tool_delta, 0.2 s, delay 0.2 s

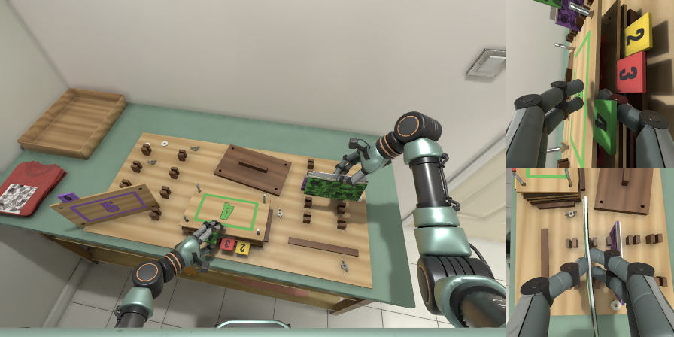R 259 611 409, -47 88 6, 19 3 98, 0, tips 0 -9 145, 12 6 147, -12 8 146. L -103 735 288, 64 37 68, -8 90 -42, 16, tips 0 18 145, 12 -15 147, -12 -15 147. Base. Head 0 54. Camera 1641, 0 81 58, 100 0 0

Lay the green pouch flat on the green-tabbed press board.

R500500500500500500501t500508497i500494498m500493497 L511512479500500500498t500498499i500500500m500500500 B500500500
